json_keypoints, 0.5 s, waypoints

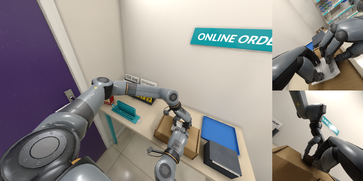R 473 -29 117, 81 -12 -57, 56 -14 82, 7, tips 17 30 123, 24 52 123, 6 56 124, -13 52 121. L 529 -32 102, -1 -1 -100, -12 99 -1, 31, tips 17 -23 124, 26 -70 124, 6 -70 125, -15 -71 121. Base. Camera 124 44 611, 69 40 -60, 50 -87 0
{"right": {"points": [375.5, -13.6, 185.4, 465.3, -26.8, 105.8, 480.3, -30.5, 127.9], "thumb": [17.5, 30.3, 123.1], "index": [23.9, 51.9, 123.3], "middle": [5.6, 55.6, 124.2], "ring": [-13.0, 51.7, 121.5]}, "left": {"points": [529.2, -31.2, 222.0, 525.6, -6.8, 101.8, 531.5, -57.3, 102.1], "thumb": [16.7, -22.6, 123.9], "index": [25.6, -70.2, 124.4], "middle": [5.6, -69.5, 124.6], "ring": [-14.7, -70.7, 121.0]}, "base": [0.0, 0.0, 0.000]}

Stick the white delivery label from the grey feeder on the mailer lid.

{"right": {"points": [368.2, -12.6, 186.3, 457.7, -25.6, 106.1, 473.4, -29.5, 129.3], "thumb": [16.7, 31.1, 122.2], "index": [23.8, 54.0, 123.5], "middle": [5.6, 57.7, 124.3], "ring": [-12.8, 53.8, 121.5]}, "left": {"points": [529.7, -30.2, 214.9, 525.6, -6.8, 94.8, 531.1, -54.6, 95.0], "thumb": [16.6, -26.2, 123.2], "middle": [5.6, -70.0, 124.5], "ring": [-14.8, -70.5, 120.9]}}
